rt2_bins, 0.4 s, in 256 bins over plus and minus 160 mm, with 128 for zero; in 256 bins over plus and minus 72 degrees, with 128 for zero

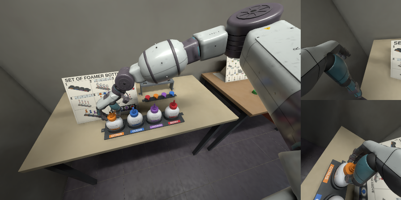R 605 104 122, 0 0 -100, 13 99 0, 39, tips 21 27 153, 34 86 154, 9 87 154. L 604 460 402, -1 0 -100, -73 -68 1, 119, tips 21 14 152, 30 -130 154, 6 -130 154. Base. Head -14 44. Camera 215 -21 579, 70 -18 -69, -25 -97 0

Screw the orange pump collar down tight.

0 127 128 127 128 129 93 202 128 128 128 128 128 128 128 128 128 128 128 128 128 128 128 0 128 128 128 128 128 128 128 128 128 128 128 128 128 128
